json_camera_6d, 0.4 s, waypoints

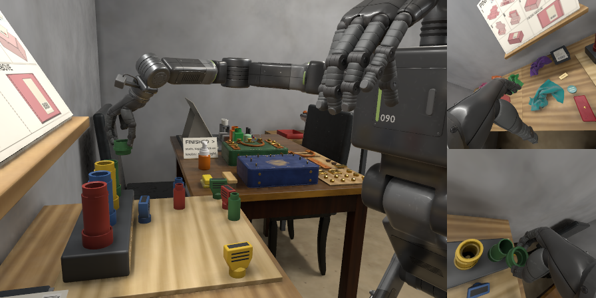R -288 -24 969, -2 97 22, -89 -11 44, 40, tips 15 18 124, 25 73 125, 7 74 125, -10 42 56, -22 42 51. L 161 -59 396, -2 97 22, 84 -10 54, 96, tips 15 12 123, 21 -106 124, 4 -106 125, -13 -107 122, -28 -104 102. Base. Camera 434, 2 -97 -22
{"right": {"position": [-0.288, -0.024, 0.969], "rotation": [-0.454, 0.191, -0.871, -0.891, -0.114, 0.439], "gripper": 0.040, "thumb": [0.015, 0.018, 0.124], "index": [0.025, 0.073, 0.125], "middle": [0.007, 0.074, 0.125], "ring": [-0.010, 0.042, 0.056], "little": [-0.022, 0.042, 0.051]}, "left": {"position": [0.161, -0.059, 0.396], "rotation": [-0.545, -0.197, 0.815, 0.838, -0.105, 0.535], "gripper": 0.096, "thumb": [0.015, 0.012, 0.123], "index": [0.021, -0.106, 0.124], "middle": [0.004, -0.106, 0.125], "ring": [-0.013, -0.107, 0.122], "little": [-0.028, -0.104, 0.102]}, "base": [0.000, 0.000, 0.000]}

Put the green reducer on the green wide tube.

{"right": {"position": [-0.326, -0.006, 0.962], "rotation": [-0.455, 0.189, -0.870, -0.890, -0.125, 0.438], "gripper": 0.025, "thumb": [0.017, 0.046, 0.117], "index": [0.023, 0.058, 0.122], "middle": [0.006, 0.058, 0.120], "ring": [-0.010, 0.043, 0.056], "little": [-0.021, 0.042, 0.050]}, "left": {"position": [0.161, -0.058, 0.396], "rotation": [-0.545, -0.198, 0.815, 0.838, -0.104, 0.535], "gripper": 0.096, "thumb": [0.015, 0.012, 0.123], "index": [0.021, -0.106, 0.124], "middle": [0.004, -0.106, 0.125], "ring": [-0.013, -0.107, 0.122], "little": [-0.028, -0.104, 0.102]}, "base": [0.000, 0.000, 0.000]}
